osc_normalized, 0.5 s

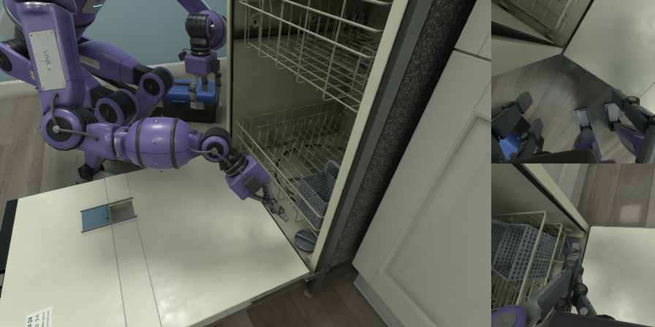R 781 -238 288, 69 5 -72, -54 -62 -57, 0. L 401 97 384, 0 0 -100, 0 -100 0, 128. Camera 847 -764 855, -24 75 -62, 94 33 4

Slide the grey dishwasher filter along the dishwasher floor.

[0.336, -0.082, -0.387, -0.064, -0.170, -0.067, 1.00, 0.000, 0.001, 0.000, 0.000, 0.000, 0.000, -1.00]
